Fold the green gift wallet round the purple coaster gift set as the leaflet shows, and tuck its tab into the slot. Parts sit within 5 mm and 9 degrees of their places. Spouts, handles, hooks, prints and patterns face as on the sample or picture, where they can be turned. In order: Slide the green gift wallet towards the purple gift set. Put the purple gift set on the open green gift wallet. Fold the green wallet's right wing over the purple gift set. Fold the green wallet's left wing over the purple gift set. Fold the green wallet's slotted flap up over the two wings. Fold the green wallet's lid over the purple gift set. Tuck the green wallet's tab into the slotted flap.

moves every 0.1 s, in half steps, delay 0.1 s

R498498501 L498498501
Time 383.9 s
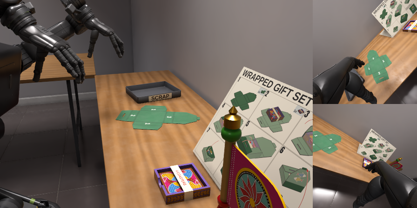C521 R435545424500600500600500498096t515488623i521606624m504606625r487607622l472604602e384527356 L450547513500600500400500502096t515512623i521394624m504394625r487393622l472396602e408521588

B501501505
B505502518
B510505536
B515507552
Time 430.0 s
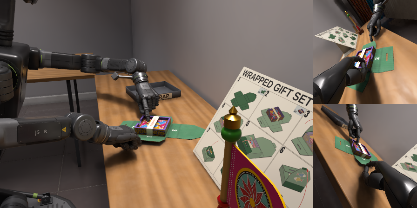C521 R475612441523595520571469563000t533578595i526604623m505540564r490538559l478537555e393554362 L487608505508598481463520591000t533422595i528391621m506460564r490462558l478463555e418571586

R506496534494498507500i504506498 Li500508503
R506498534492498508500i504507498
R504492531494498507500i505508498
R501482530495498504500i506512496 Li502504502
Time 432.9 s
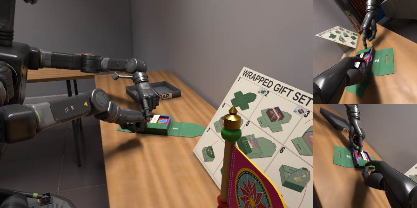C521 R479606458517597516572476565000t533578595i527611620m505540564r490538559l478537555e412555368 L488609505508598481462520590000t533422595i529390621m506460564r490462558l478463555e417571586

Ri500486505
hold
R498510501
R499508503493498505500i501488503
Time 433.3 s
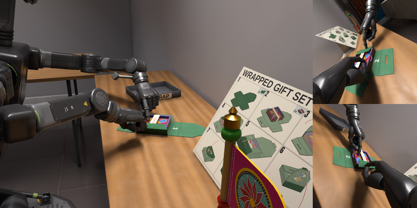C521 R479606458517597516573476565000t533578595i527609622m505540564r490538559l478537555e412555368 L488608505508598481462521590000t533422595i529390621m506460564r490462558l478463555e417571586

R500504506
R502500510495496504500i502490503
R502500514i502492502 Li501504501
R501502519i503493502
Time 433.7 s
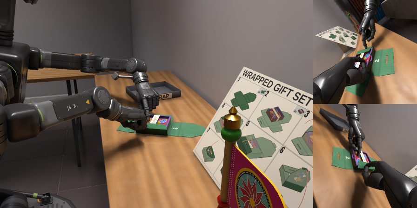C521 R480605459517597516572477566000t533578595i526604624m505540564r490538559l478537555e413555368 L488608505508598481462521590000t533422595i529390621m506460564r490462558l478463555e417571586

R500506520i503494501
R499510518i503496501
R498514512i503498500 L496510500
R496518502i503500500 L496502500
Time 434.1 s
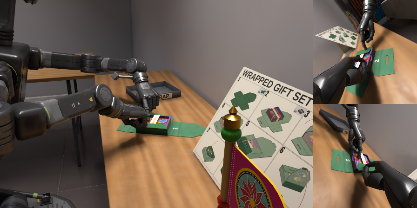C521 R481605462517597516572477566000t533578595i527601624m505540564r490538559l478537555e417555370 L488609505508598481463521590000t533422595i529390621m506460564r490462558l478463555e418571586

R496520495i503499500 L496488500
R494518492i502500500 L497470503507502501500
Ri501500500 L504460520510502504500i501503501
R495514498i500499501 L515460546516500506500i500498500
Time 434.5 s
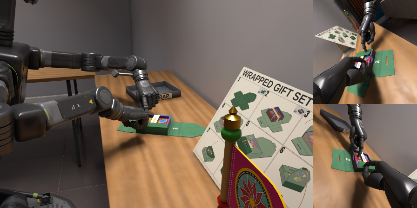C521 R481606461517597517571476566000t533578595i531609621m505540564r490538559l478537555e416556370 L487605506507598484463517591000t533422595i530393622m506460564r490462558l478463555e418569586

Ri499498501 L522470569521498509500i499497499
L525476581524498510500
Ri498495502 L527480586526498511500e511452485
Ri497494502 L528482588529498512500e512450478
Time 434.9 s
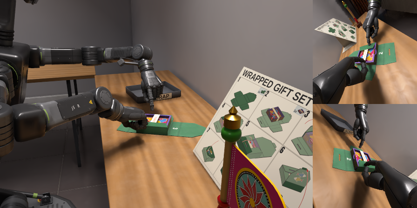C521 R480606461517597517571476566000t533578595i532612620m505540564r490538559l478537555e416556370 L492600520501600498462502592000t533422595i529391622m506460564r490462558l478463555e420562585

Ri497494503 L524488579526500511500
Ri497493503 L519504566521500509500
Ri497493503 L513516542513500505500
Ri497492503 L507526521
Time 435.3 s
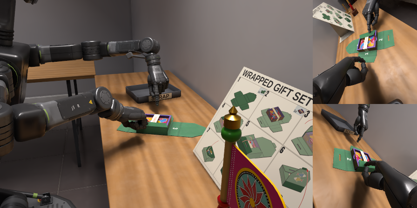C521 R480606462517597517571476566000t533578595i530612620m505540564r490538559l478537555e416555370 L497599535494599515462484591000t533422595i529391621m506460564r490462558l478463555e422554581

Ri496492503 L500522504
Ri496491503 L498512501
hold
hold
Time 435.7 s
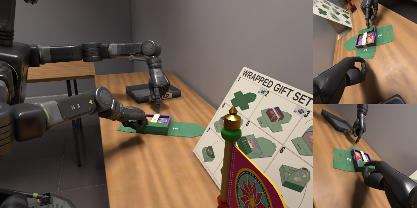C521 R480606462517597517571476567000t533578595i529611621m505540564r490538559l478537555e416555370 L497602537493598516462483591000t533422595i529391621m506460564r490462558l478463555e422556580

Ri497491503
hold
hold
Ri497490504 L498500501
hold
L498500501
hold
R500512496
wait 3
Ri496491503
hold
hold
Ri497490503 L498506496
L498514494
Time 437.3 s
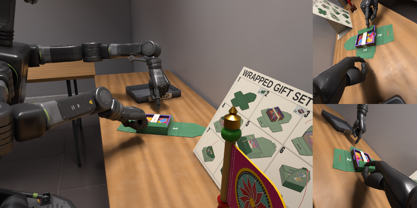C521 R480606462517597517570476567000t533578595i529611621m505540564r490538559l478537555e416555370 L497602537493599516462483591000t533422595i529391621m506460564r490462558l478463555e422556580

L497520493
Ri497489503 L497516493
L496512491
L495506489
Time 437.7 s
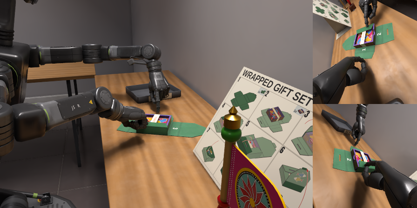C521 R480606462517597517570476567000t533578595i529610621m505540564r490538559l478537555e416555370 L497606535493598516462483591000t533422595i529391621m506460564r490462558l478463555e422558579

L495500487
L495498489
L496498491
Ri496489503 L497498493i501498499
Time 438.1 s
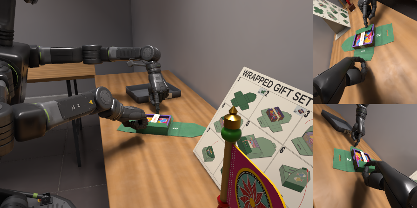C521 R480606462517597517571476567000t533578595i529610621m505540564r490538559l478537555e416555370 L496607533493598516462483591000t533422595i528392622m506460564r490462558l478463555e422558579

Li501497499
hold
Ri497489504
Ri497490504 Li502495498
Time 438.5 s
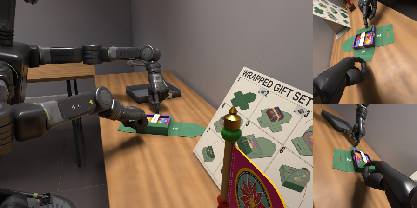C521 R480606462517597517570476567000t533578595i528610621m505540564r490538559l478537555e416555370 L496607532493599516461483591000t533422595i527394623m506460564r490462558l478463555e423558579

Ri497489504 Li503494498
R500512494493502505500 Li503493498
Li503493497
Ri498489503 L498496494i503492497
L498492494i503492497
L497486493i504492497
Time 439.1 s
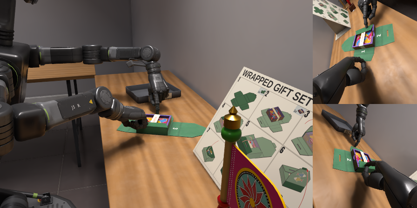C521 R480606462517597517570476567000t533578595i528610621m505540564r490538559l478537555e416555370 L496607532493598516461483590000t533422595i528393622m506460564r490462558l478463555e423558579

Ri498490503 L497480493i504492496
Ri498491503 L497476493
L496474491497500499500i504491496
L494474490492500497500i504491496
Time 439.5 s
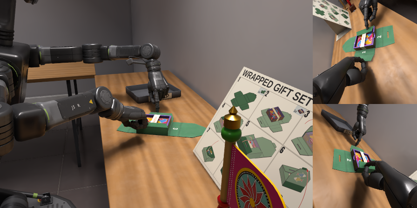C521 R480606462517597517571476567000t533578595i528609622m505540564r490538559l478537555e416555370 L496604532493598516461482590000t533422595i528392622m506460564r490462558l478463555e423557579

L493476488487502495500e493496520
Ri499491503 L492480486482502492500i504490496e489504526
L492484486482502492500
L492490486485502495500
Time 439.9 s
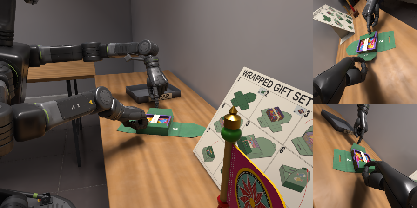C521 R480606462517597517571476567000t533578595i528609621m505540564r490538559l478537555e416556370 L496599530497600509460490591000t533422595i529391622m506460564r490462558l478463555e421556582

L495496489490502498500
Li502493497
Ri499491503
Li500498498
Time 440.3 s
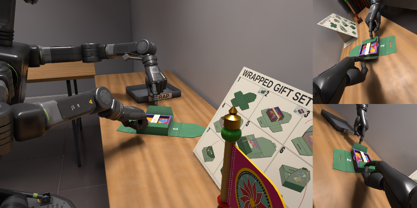C521 R480606462517597517571476566000t533578595i529610621m505540564r490538559l478537555e416556370 L495597528500600501461499592000t533422595i531385620m506460564r490462558l478463555e420558585

Li498506502
Ri498491503 Li497507503
Li498505503
L497498503i499503501
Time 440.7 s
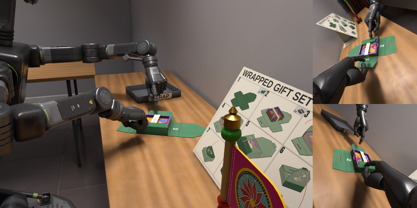C521 R480606461517597517571476566000t533578595i529610621m505540564r490538559l478537555e416556370 L495598527499600501461499592000t533422595i530387620m506460564r490462558l478463555e420558585

L498498505
hold
L499498503
hold
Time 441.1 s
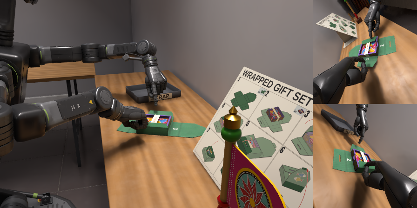C521 R480606461517597517571476567000t533578595i529610621m505540564r490538559l478537555e416556370 L495598528500600501461498592000t533422595i529390621m506460564r490462558l478463555e420558585

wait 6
L499504509497500497500
L502512516491500495500
R497512499 L503522529484498494500
L504526531480498493500
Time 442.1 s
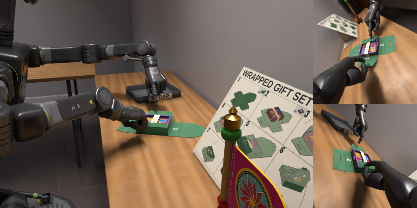C521 R480606461517597517571476567000t533578595i529610621m505540564r490538559l478537555e416556370 L495599529501600499461501592000t533422595i529390621m506460564r490462558l478463555e419560587

Ri498492503 L503534527479500491500
L501538519481500491500
Ri499492503 L501540513481500491500
L499538507482500492500
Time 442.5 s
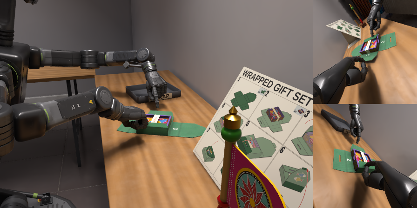C521 R480606462517597517571476567000t533578595i528610621m505540564r490538559l478537555e416556370 L496606534507599485461516591000t533422595i529390621m506460564r490462558l478463555e415569592

L497536503484500494500
L497528499487500495500
L497516493491500495500
L496504486495500498500e498506501
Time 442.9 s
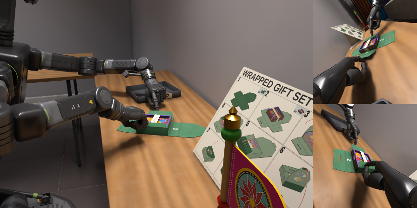C521 R480606462517597517571476567000t533578595i529610621m505540564r490538559l478537555e416556370 L496613534511596474462528588000t533422595i529390621m506460564r490462558l478463555e412577593

Ri499491502 L495494483e500496500
L495490483e502494499
L495486483e502494499
L494486481i500500501
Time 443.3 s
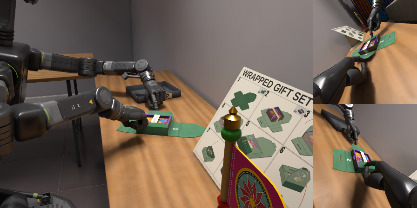C521 R480606462517597517571476567000t533578595i529610621m505540564r490538559l478537555e416556370 L496613531512595472462530588000t533422595i529390621m506460564r490462558l478463555e412577593

Ri498490503 L493490477504500500500i500500501
L493498473508500503500
Ri499491503 L493500473508502503500i501499499
L495490478507500501500i500500499
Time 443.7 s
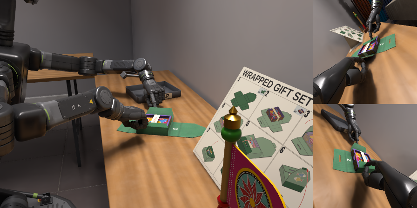C521 R480606462517597517571476566000t533578595i528610621m505540564r490538559l478537555e416556370 L495612527511596475462528588000t533422595i528391622m506460564r490462558l478463555e413576593

Ri499491504 L494482481505500502500i501498499
Ri498489504 L494478481
Ri499490504 L494476481
L494474481
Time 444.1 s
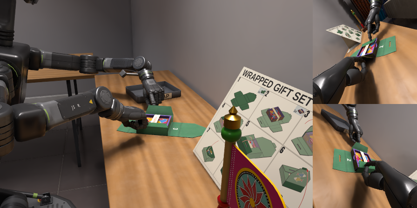C521 R480606462517597517571476566000t533578595i529610621m505540564r490538559l478537555e416556370 L494609522510597478462524589000t533422595i529390622m506460564r490462558l478463555e414573591

L494470481501500502500
Ri499491503 L494470481503500501500
Ri499492502 L495472478i500498499
L494482476
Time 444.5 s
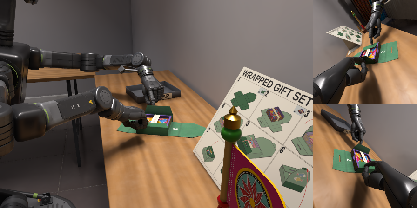C521 R480606462517597517571476566000t533578595i529609622m505540564r490538559l478537555e416556370 L493604518509597479461523589000t533422595i529391622m506460564r490462558l478463555e416570590

L494496476503500501500
L493508479i501496498e507492491
L493516483i502495498
L495520493i502494498
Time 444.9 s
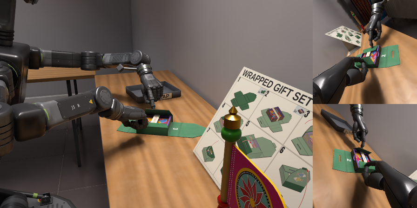C521 R480606462517597517571476566000t533578595i528609622m505540564r490538559l478537555e416556370 L492602514509598481461521590000t533422595i527393622m506460564r490462558l478463555e417568588

L496520502i502496498
Ri499493503 L498514505i502498499
hold
L499504503i502499500
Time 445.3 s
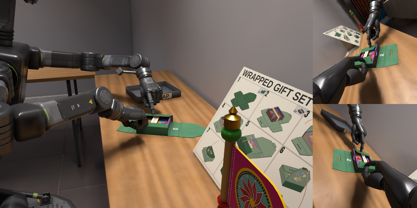C521 R480606462517597517571476566000t533578595i529609621m505540564r490538559l478537555e416556370 L492605513509598480461522590000t533422595i529386619m506460564r490462558l478463555e417570588

Li501500500
Ri500493502 Li501501501
L498502501503502501500i500502501
Li500503501
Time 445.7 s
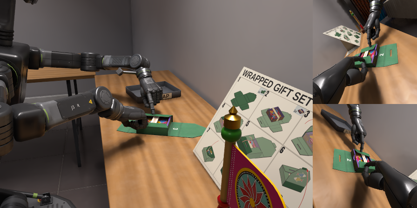C521 R480606461517597517571476566000t533578595i528609622m505540564r490538559l478537555e416555370 L492606514509598480461522590000t533422595i530385619m506460564r490462558l478463555e417570588

Li500504502
Li500505502
L499502503i500505502
Li500506502
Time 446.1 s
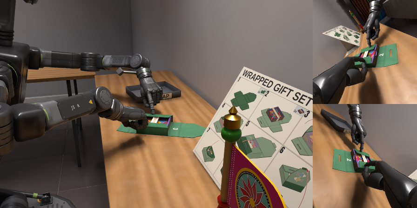C521 R480606461517597517571476566000t533578595i529610621m505540564r490538559l478537555e416556370 L492606514508598480462521590000t533422595i529387620m506460564r490462558l478463555e417570588

Li500506502
Li500506502
Li500506502
Li500506502
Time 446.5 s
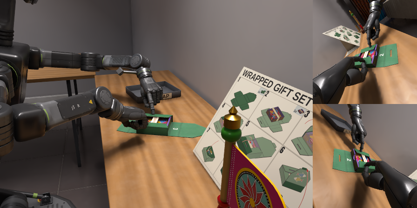C521 R480606461517597517571476566000t533578595i529610621m505540564r490538559l478537555e416556370 L492605513509598480462522590000t533422595i529388620m506460564r490462558l478463555e417570588

Li500506502
Li501506502
hold
Li501506503
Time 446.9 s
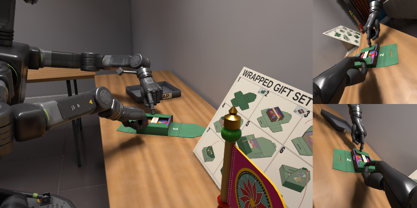C521 R480606461517597517571476566000t533578595i529610621m505540564r490538559l478537555e416556370 L492605513509598480462522590000t533422595i529389621m506460564r490462558l478463555e417570588

Ri499493502
hold
hold
R498510496i499493503 Li501504501
R498506494
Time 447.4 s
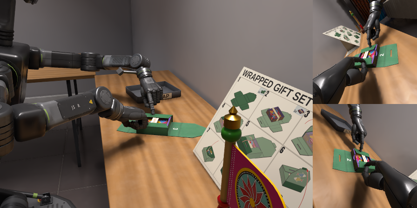C521 R480606462517597517571476566000t533578595i529610621m505540564r490538559l478537555e416556370 L492605513509598480462522590000t533422595i529390622m506460564r490462558l478463555e417570588

R498504490 L499506507500500500500
R496502486496500502500 L499506513i500506502
R495504478498500501500i498492503 L500506520499500498500i500506502
R494506474499502498500 L501506523499500498500
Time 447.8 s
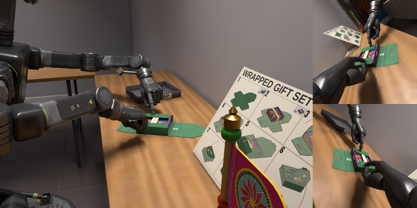C521 R480606460517597516571477567000t533578595i530610622m505540564r490538559l478537555e415555369 L492606514509597479461522589000t533422595i529390621m506460564r490462558l478463555e416570589

R495508478i498494502 L500508522497500499500
R496508484498500501500i498495501 L501506519
R496506491i499495501 Li500505501
Ri499496501
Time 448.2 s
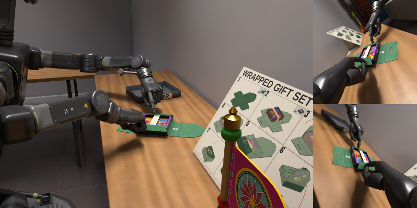C521 R480606456518597517570475566000t533578595i528606623m505540564r490538559l478537555e411555367 L493606518510597477461525589000t533422595i529392622m506460564r490462558l478463555e415572590

Ri500499500 L497502503i500502500
Li500502500
Ri501500500
Ri501500500
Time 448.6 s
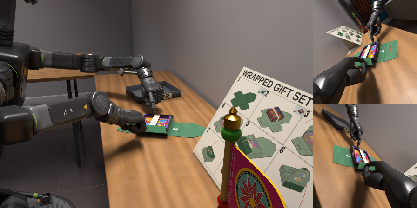C521 R479606456518597517570475566000t533578595i527606623m505540564r490538559l478537555e410555367 L493607519510597477461525589000t533422595i528393622m506460564r490462558l478463555e415572591

R499502503i501501500 L497500497
R499500509i501502500 L497498493
R501498517497500503500i501502499 L494496485503502501500
R503498523495500504500i501502499 L493496479505502502500i501500501
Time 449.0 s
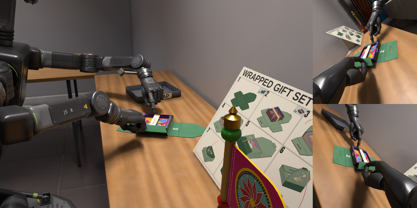C521 R480606456518597517571475566000t533578595i528607622m505540564r490538559l478537555e411555367 L493606518510597477461525589000t533422595i528395622m506460564r490462558l478463555e415572590

R503500523495500504500 L492500475507502501500i502499500
R502502516495500504500i501501500 L493508477i503498500
L493514483i503497500
L495518489i503497500
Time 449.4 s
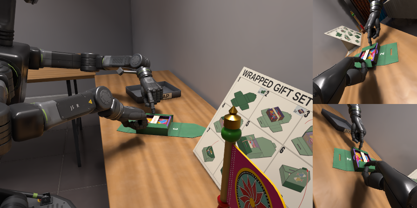C521 R480606460516597516571478567000t533578595i529610621m505540564r490538559l478537555e416555369 L492605515510597479461523589000t533422595i527395622m506460564r490462558l478463555e416571589

R500500500 L496518491i504496499
R500494500 L497516493506502504500
R500480500 Li504497499
R500462500498498501500 Li503502500
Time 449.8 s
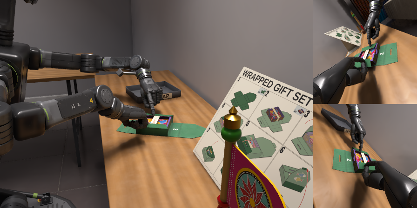C521 R480605461515598515571478567000t533578595i529610621m505540564r490538559l478537555e416555370 L492606514509597478461524589000t533422595i529387620m506460564r490462558l478463555e416572589

R508454508498490501500 Li501504501
R522460521498480501500 Li500505502
R534470536500470500500i499500500e548490526
R540476544500464500500e558486535
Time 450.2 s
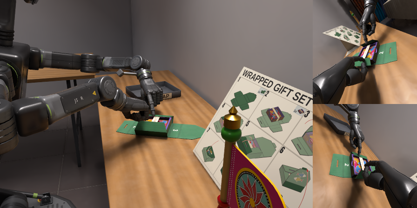C521 R482598462514598515567480572000t533578595i529610621m505540564r490538559l478537555e418555371 L492607513509597479461523589000t533422595i530384619m506460564r490462558l478463555e416571588

R543476547499460498500 Li501506503
R543478547499460498500 Li500507503
R544476549502460499500 Li500508503
R544478549502460499500 Li500508503
